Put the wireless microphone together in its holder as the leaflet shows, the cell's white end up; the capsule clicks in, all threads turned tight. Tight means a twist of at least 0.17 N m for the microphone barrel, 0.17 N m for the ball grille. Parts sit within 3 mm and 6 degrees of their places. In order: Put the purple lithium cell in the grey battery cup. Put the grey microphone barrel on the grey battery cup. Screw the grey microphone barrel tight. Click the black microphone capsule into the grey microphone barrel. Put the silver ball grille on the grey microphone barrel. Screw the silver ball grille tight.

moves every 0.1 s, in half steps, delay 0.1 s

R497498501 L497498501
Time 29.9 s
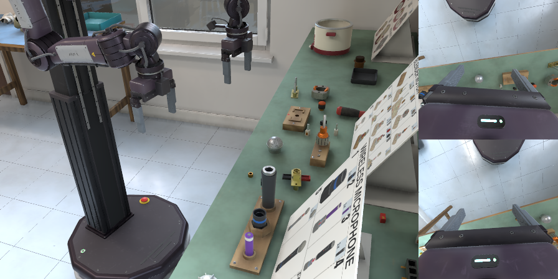C531 R459625481500600500558500581110e382586521 L517626548500600500558500581110e514528616

B502500499
B506499498
B512497496
R500502496 B519495494
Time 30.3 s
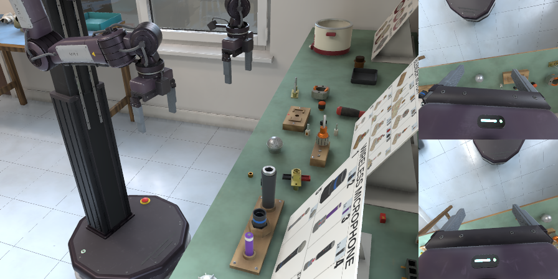C531 R460625479500600500559500581110e383586519 L518625546500600500559500581110e516528613

B525494492
B530493490
B534492488
B539491487
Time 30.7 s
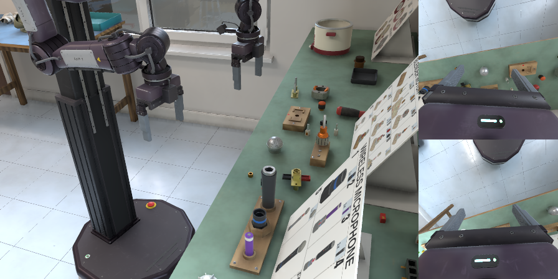C531 R467626466500600500561500579110e390586510 L526626532500600500561500579110e526528599

B542490486
B545489485
B547489484
B549489484
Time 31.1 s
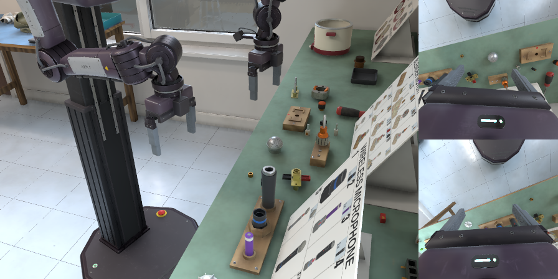C531 R475625448500600500565500576110e401586495 L537625511500600500565500576110e540528578

L496498498 B550488483
B550488483
B549488484
B547489484
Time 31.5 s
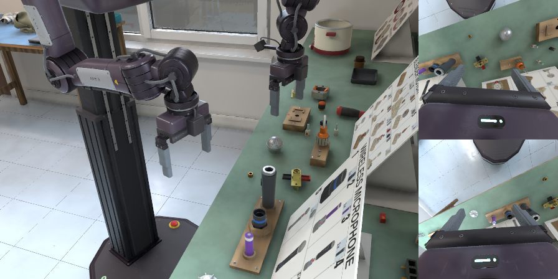C531 R484626424500600500569500572110e411586477 L550626483500600500569500572110e555528553

B545489485
B542490486
B538491487
B533493489
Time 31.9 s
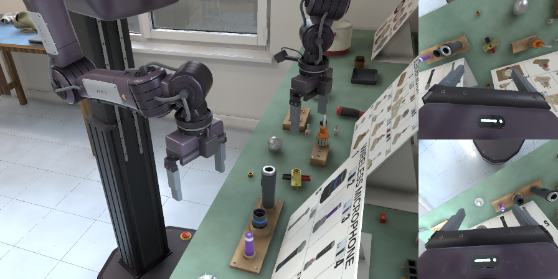C531 R489626408500600500572500570110e419586462 L557626464500600500572500570110e567528532

B528494491
B524494492
B518496494
B512497496
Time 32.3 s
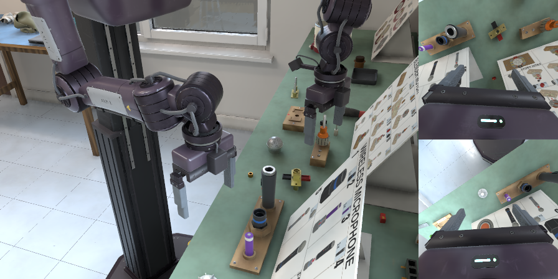C531 R492626398500600500573500568110e424586453 L562625452500600500573500568110e573528519

hold
hold
hold
hold
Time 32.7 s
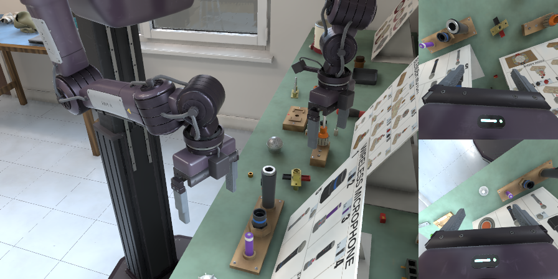C531 R492625397500600500574500568110e424586452 L562625451500600500574500568110e573528518

hold
hold
hold
hold
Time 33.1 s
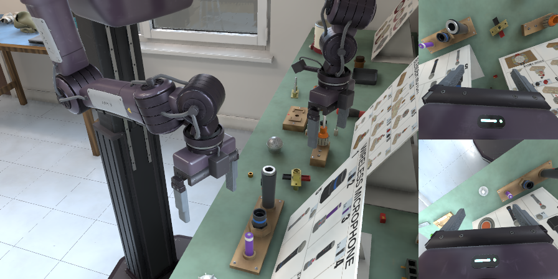C531 R493626396500600500574500568110e425586452 L562626450500600500574500568110e573528518

hold
R485498495500506500500 L483502490500500500495
R473498486500512500500 L466510474500498500482
R456498471500522500500 L443518455
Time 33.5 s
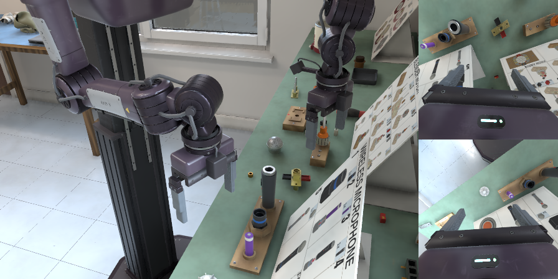C531 R490625395500600500577500564110e424586453 L559627448499600500573501568110e573529514

R441496460500530500500 L428522439501496498469
R434496457500532500500 L418524433500494500500
R435496460500532500500 L418526433498494499466e464528418
R436496462500534500500 L419526437e458524418
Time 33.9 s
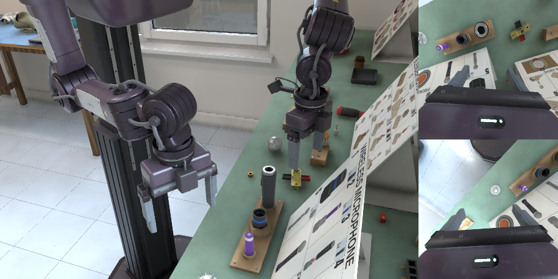C531 R475625385500600500591500542110e421586454 L540633432500600500570500571067e567536498

R436494462498534499500 L420526438498496499483e451524419
R434496462498534499500 L421526436500496500500
R437496461500534500500 L421528436500496500487
R442496463500530500500 L424534440498496499500
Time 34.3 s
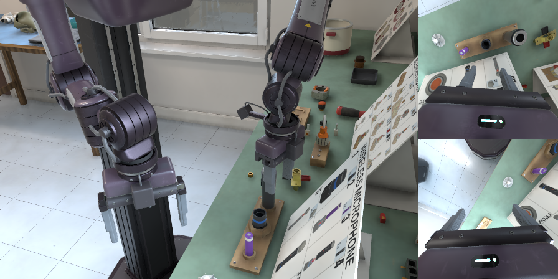C531 R461624376501600500599499517110e421586455 L523640417500600500568500573042e555541480

R449496468499526502500 L429546444498496499494
R463496479499518502500 L445558456
R478498490500512500500 L461564469500498500500
R492498499 L480552487
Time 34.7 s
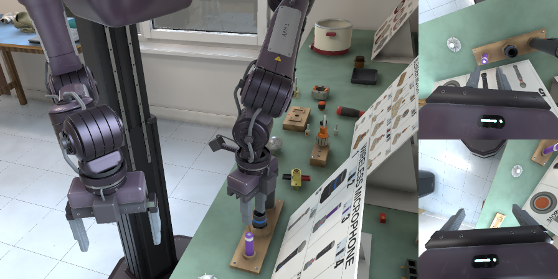C531 R454624371501600501600499504110e421586453 L512653408500600501567499575036e538548469

L494534499
L501516503
hold
L501498503498500499500
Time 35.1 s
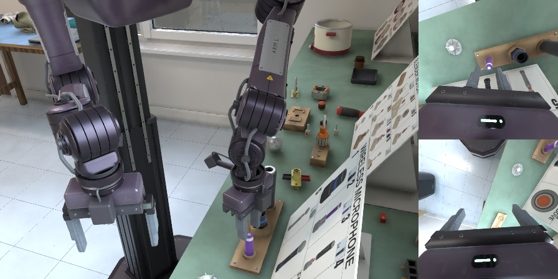C531 R454624371500600500600500504110e421586453 L512656408500600501567500575036e534551468

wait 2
R499498502
hold
R500496504 L500496504
L502496505
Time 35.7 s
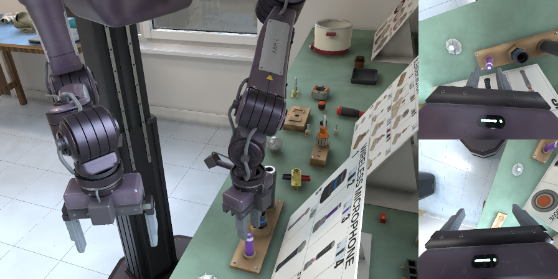C531 R454624371500600500600500504110e421586453 L512656408500600500567500575036e535550469

hold
R500498504 L500498504
hold
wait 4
L498514504
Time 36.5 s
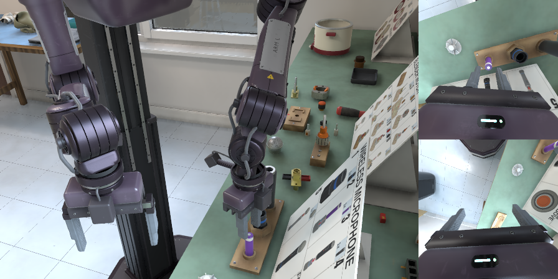C531 R454623371500600500600500504110e421586453 L512656408500600500567500575036e535550469

L500530504
L500532504e477508492
L498524504
L501512503
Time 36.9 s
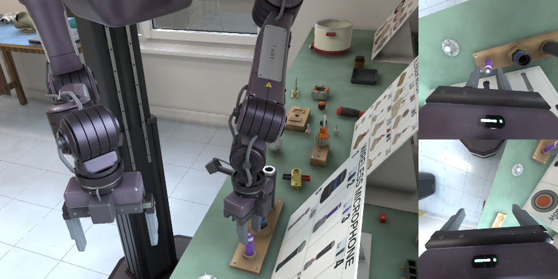C531 R454623371500600500600500504110e421586453 L512662408500600500567500575036e531552468

hold
hold
L499498502500500500478
L499498502
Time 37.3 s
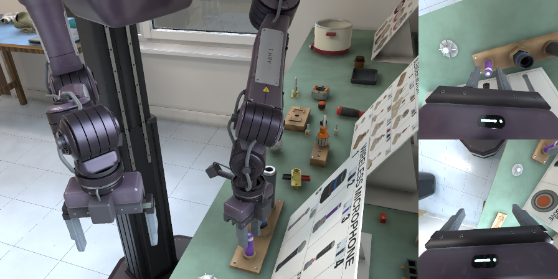C531 R454623371500600500600500504110e421586453 L512663408500600500567500575036e531553468

hold
hold
hold
hold
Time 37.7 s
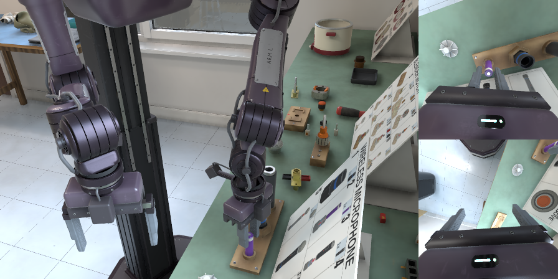C531 R454623371500600500600500504110e421586453 L512663408500600500567500575018e531553468

hold
hold
L500498504500500500495
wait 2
L501484503
L500466504
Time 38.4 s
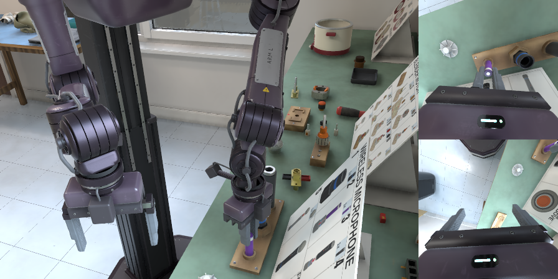C531 R454623371500600500600500504110e421586453 L512663408500600500567500575017e532552468

L502440510499502502500
L506426520499504502500
L520440544500504500500
L528466570500504500500e565482545
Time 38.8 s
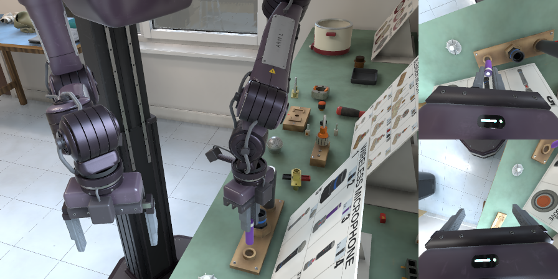C531 R454623371500600500600499504110e421586453 L514649413500600499568500573017e544548473

L529486577502504501500
L527496567
L518502548500502500500
L508502530
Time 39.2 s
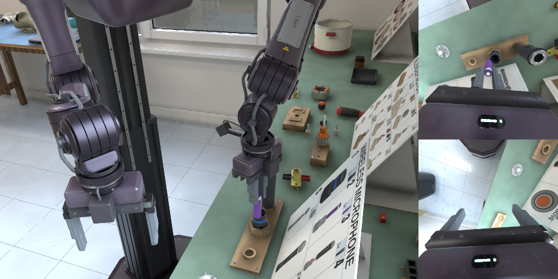C531 R454623371500600500600500504110e421586453 L520647426500600500570500572017e554546484

L504500515
hold
hold
hold
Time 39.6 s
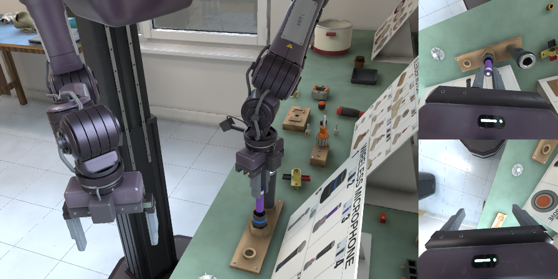C531 R454623371500600500600500504110e421586453 L520648428500600500570500571017e555546485

hold
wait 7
L497498501
hold
hold
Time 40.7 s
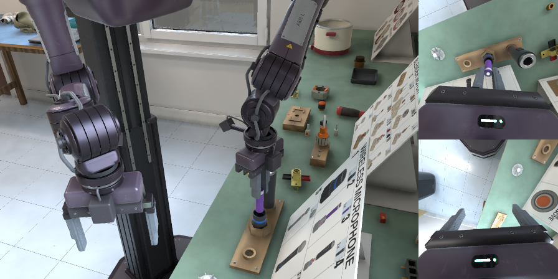C531 R454623371500600500600500504110e421586453 L520647428500600500570500571017e555546485

hold
L501508503
L501516503
L501518503
L499520502
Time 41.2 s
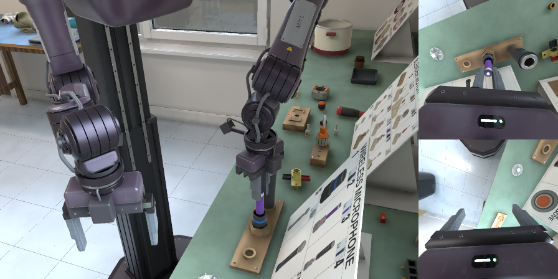C531 R454623371500600500600500504110e421586453 L520650428500600500570500571017e554547485

L498526504
L498532504
L499534502
L499532502e485510489
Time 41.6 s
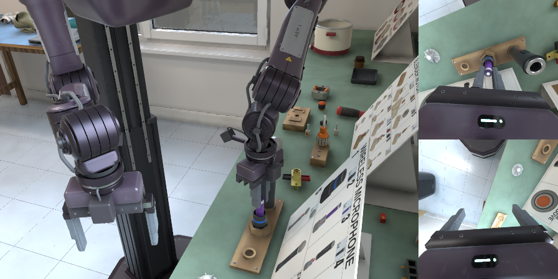C531 R454623371500600500600500504110e421586453 L520656428500600500570500571017e552551485

L499524502
L499512502
L500504504
L501500503
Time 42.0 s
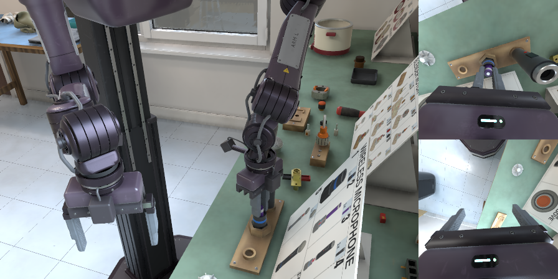C531 R454623371500600500600500504110e421586453 L520661428500600500570500571017e550551484

hold
hold
L499500502500500500515
hold
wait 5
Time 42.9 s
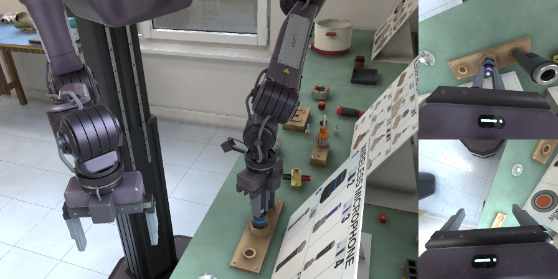C531 R454623371500600500600500504110e421586453 L520661428500600500570500571021e550551484

hold
hold
hold
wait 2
L501484503500500500503
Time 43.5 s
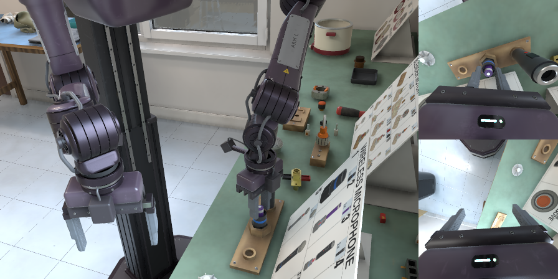C531 R454623371500600500600500504110e421586453 L520661428500600500570500571032e550552484

L501464503500500500510
L501436507
L504420515500500500518
L517428540e543464530
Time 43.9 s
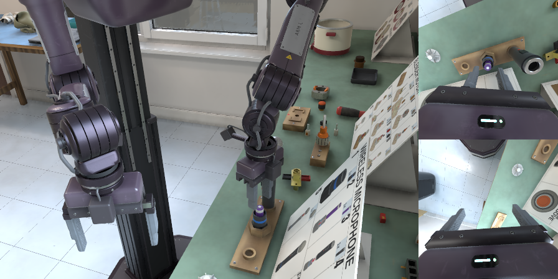C531 R454623371500600500600500504110e421586453 L521649429500600500570501571050e556547487

L525448566500500500504
L529470577
L527486571
L520494553
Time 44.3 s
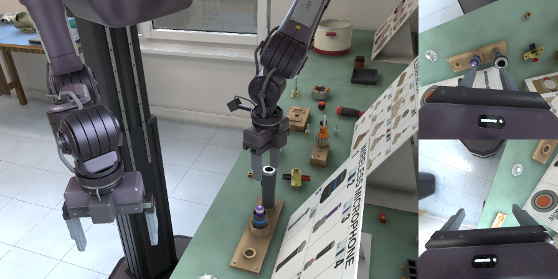C531 R455623372500600500600500504110e421587453 L527641445500600499570501571054e565542500

L510496531
L502498514
L500500504503500499503
hold
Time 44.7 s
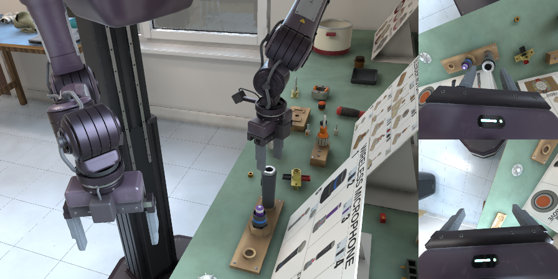C531 R454623371500600500600500504110e421587453 L528641448500600500570500571054e567541504

L497498501500500500500
hold
hold
hold
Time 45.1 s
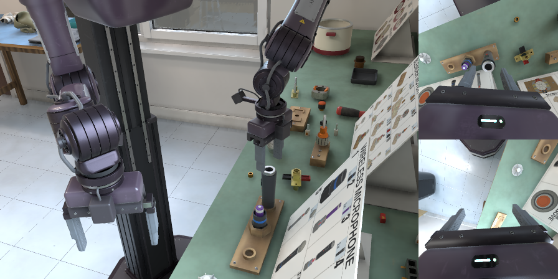C531 R454623371500600500600500504110e421587453 L528641448500600500570500571057e567541503

hold
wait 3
L499518502
L499538502
L499550502e489518491
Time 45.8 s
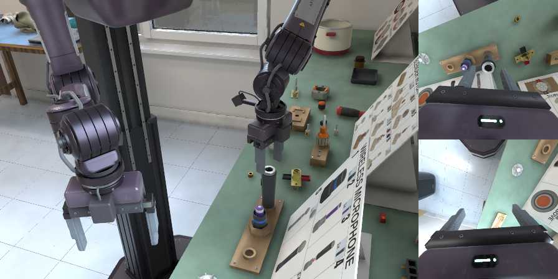C531 R454623371500600500600500504110e421587453 L528646448500600500570500571057e566543503

L500552500e487518490
L500544500e488518492
L499532502e491514496
L499516502
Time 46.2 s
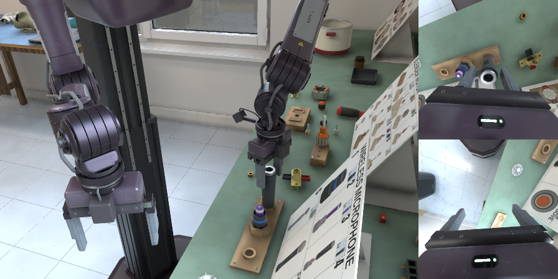C531 R454623371500600500600500504110e421587453 L528655448500600500570500571057e563547501

hold
hold
L499498502500500500473
hold
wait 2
